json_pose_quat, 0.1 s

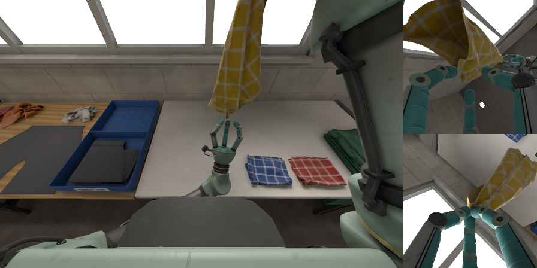R 554 -122 1556, 39 -47 -79, 13 88 -46, 0, tips 0 -7 147, 6 5 148, -8 4 149. L 465 -101 1143, 69 -14 71, -17 92 35, 42, tips 0 29 146, 25 -15 147, -25 -14 147. Base. Head 0 49. Camera 104 0 1502, 66 0 -75, 0 -100 0
{"right": {"position": [0.554, -0.122, 1.556], "rotation": [0.211, 0.013, 0.945, -0.248], "gripper": 0.000, "thumb": [0.000, -0.007, 0.147], "index": [0.006, 0.005, 0.148], "middle": [-0.008, 0.004, 0.149]}, "left": {"position": [0.465, -0.101, 1.143], "rotation": [0.912, 0.136, 0.359, 0.146], "gripper": 0.042, "thumb": [0.000, 0.029, 0.146], "index": [0.025, -0.015, 0.147], "middle": [-0.025, -0.014, 0.147]}, "base": [0.000, 0.000, 0.000], "head": [0.000, 0.849]}

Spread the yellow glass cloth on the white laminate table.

{"right": {"gripper": 0.042, "thumb": [0.000, 0.021, 0.128], "index": [-0.029, -0.016, 0.116], "middle": [0.028, -0.016, 0.116]}, "left": {"position": [0.474, -0.099, 1.150]}}
